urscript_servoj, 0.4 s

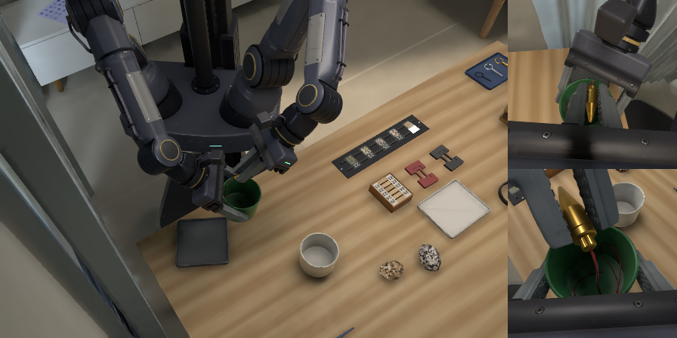R joints -42 47 -16 90 52 46 79, 439 177 163, -7 71 -70, 100 9 0, 88. L joints 28 5 20 108 28 56 93, 437 179 258, 29 -65 -70, -89 -46 6, 13. Torso joints 459. Camera 985 282 1018, -59 -8 -80, -11 99 -2
servoj([-0.7288, 0.8200, -0.2731, 1.5761, 0.9068, 0.8040, 1.3808]) # right
rq_move(52) # right
servoj([0.4938, 0.0841, 0.3494, 1.8926, 0.4881, 0.9715, 1.6233]) # left
rq_move(225) # left
set_torso([0.459])

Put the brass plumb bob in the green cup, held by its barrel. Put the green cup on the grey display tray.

servoj([-0.7491, 0.8119, -0.2886, 1.5679, 0.8839, 0.8135, 1.4138]) # right
rq_move(69) # right
servoj([0.4929, 0.1953, 0.3393, 1.9484, 0.4832, 0.8548, 1.5249]) # left
rq_move(237) # left
